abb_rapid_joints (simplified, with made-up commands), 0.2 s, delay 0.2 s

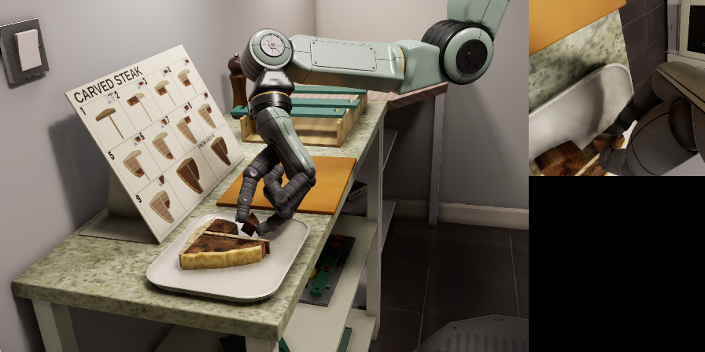R joints -35 16 86 38 -92 -165, 455 431 48, 34 70 -62, -88 1 -47, 6, tips 20 38 149, 22 72 150, 8 54 76, -13 52 67. Torso joints 697. Camera 156 1116 437, 35 -85 -39, -93 -35 -7
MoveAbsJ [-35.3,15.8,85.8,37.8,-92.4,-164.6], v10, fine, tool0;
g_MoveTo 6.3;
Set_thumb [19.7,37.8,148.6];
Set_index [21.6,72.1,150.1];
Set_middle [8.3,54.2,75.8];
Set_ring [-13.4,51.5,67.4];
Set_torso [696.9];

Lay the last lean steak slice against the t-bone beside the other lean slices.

MoveAbsJ [-35.4,16.3,82.8,37.8,-90.6,-166.4], v60, fine, tool0;
g_MoveTo 8.8;
Set_thumb [20.1,35.6,148.8];
Set_index [21.4,74.1,150.4];
Set_middle [8.3,53.4,76.4];
Set_ring [-13.3,50.7,68.0];
